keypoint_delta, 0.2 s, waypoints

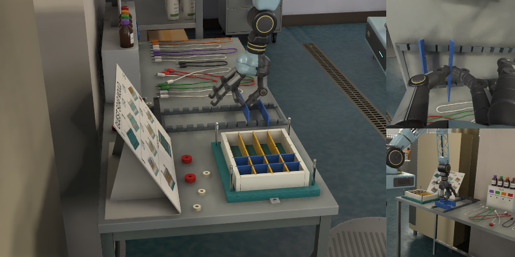R 161 783 1778, -16 99 -2, -98 -16 -12, 0, tips 0 -11 175, 30 110 168, 0 9 178, -30 108 169. Base. Camera 1736, -1 44 90, 100 2 0

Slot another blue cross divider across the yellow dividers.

R504463479500500497501500492t500522488i500492505m500465479r500492505 B500500500
